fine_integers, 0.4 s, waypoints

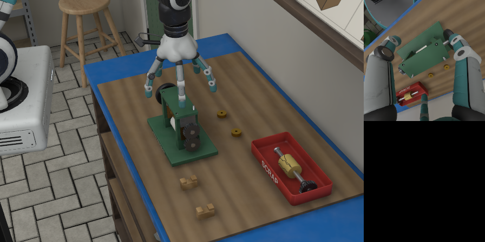R 469 217 183, -1 0 -100, 96 26 -1, 157, tips 0 -84 147, 84 -27 147, 51 71 147, -51 71 147, -83 -27 147. Base. Camera 362 -1067 986, 7 81 -58, 99 -12 -6
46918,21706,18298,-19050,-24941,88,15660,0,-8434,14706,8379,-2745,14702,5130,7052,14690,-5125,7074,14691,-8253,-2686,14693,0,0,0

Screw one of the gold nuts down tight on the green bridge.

48907,21422,19015,-13621,-28276,146,12814,0,-7218,14695,6686,-2223,14694,4144,5719,14699,-4139,5641,14701,-6593,-2172,14685,-47,41,0
